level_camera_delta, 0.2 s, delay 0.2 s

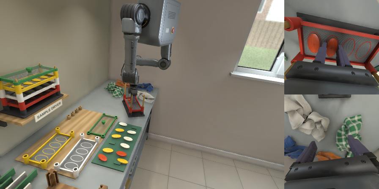R -72 564 1535, 0 100 0, -90 0 -45, 94. L -14 680 1294, 0 100 0, 30 0 -95, 31. Base. Camera 1546, 5 43 90, 99 -11 0

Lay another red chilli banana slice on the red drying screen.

L499508500501500499499 B500500500
